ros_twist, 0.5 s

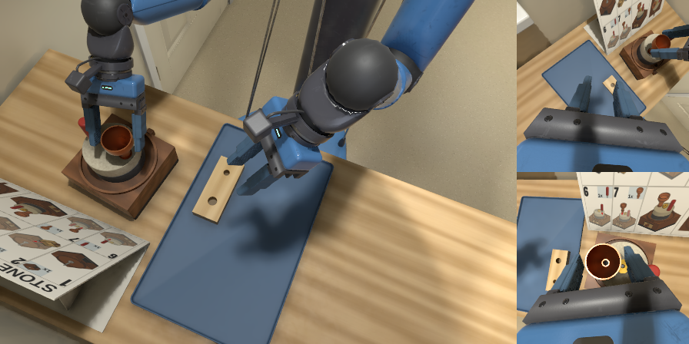R 556 -143 187, 53 27 -80, 46 -89 1, 72. L 519 114 305, 46 -36 -81, -61 -79 0, 40. Base. Camera 703 234 805, -36 -19 -91, -56 82 5

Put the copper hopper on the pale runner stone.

right_twist: {linear: {x: -0.056, y: -0.029, z: 0.122}, angular: {x: 0.00, y: 0.00, z: 0.00}}
right_gripper: {position: 0.072}
left_twist: {linear: {x: 0.000, y: 0.000, z: 0.000}, angular: {x: 0.00, y: 0.00, z: 0.00}}
left_gripper: {position: 0.040}
cmd_vel: {linear: {x: 0.000, y: 0.000}, angular: {z: 0.000}}
